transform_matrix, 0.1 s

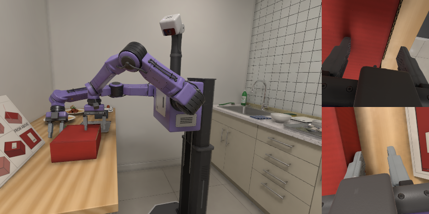R 672 -60 60, 0 47 -88, 100 -1 -1, 40. L 477 -37 101, 0 0 -100, -100 1 0, 80. Base. Camera 387 890 379, -28 -94 -18, -96 28 3
right matrix: 0.016 1.000 -0.004 0.672 0.882 -0.012 0.472 -0.060 0.472 -0.011 -0.882 0.060; gripper: 0.040
left matrix: -0.012 -1.000 0.002 0.477 -1.000 0.012 0.002 -0.037 -0.002 -0.002 -1.000 0.101; gripper: 0.080
base: 0.000 0.000 0.000

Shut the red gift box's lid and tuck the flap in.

left matrix: -0.012 -1.000 0.001 0.477 -1.000 0.012 0.001 -0.037 -0.001 -0.001 -1.000 0.110
